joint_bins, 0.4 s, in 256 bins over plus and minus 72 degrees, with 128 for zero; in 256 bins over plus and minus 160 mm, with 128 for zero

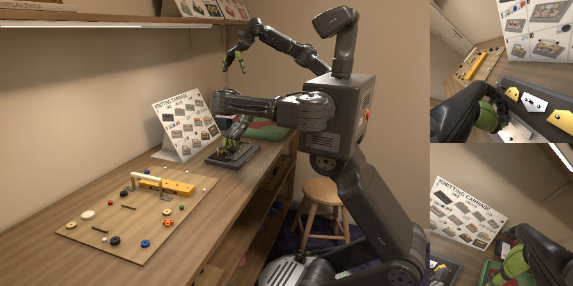R joints 112 36 -78 84 -102 92 -134, 562 -178 385, 0 0 -100, 100 0 0, 96, tips 15 -12 123, 21 106 124, 4 106 125, -13 107 122, -28 104 102. L joints 89 0 -106 87 73 -107 154, 451 9 53, 1 0 -100, -39 -92 0, 18, tips 15 -28 124, 24 -59 125, 6 -63 125, -10 -43 56, -22 -41 51. Torso joints 382. Base. Camera -220 1031 574, 56 -74 -37, -80 -59 -1

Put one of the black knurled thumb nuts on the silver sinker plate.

129 128 128 127 128 128 128 255 128 128 128 128 128 128 128 128 128 128 128 128 128 128 128 137 139 119 154 111 149 96 10 128 128 128 128 128 128 128 128 128 128 128 128 128 128 128 126 128 128 128
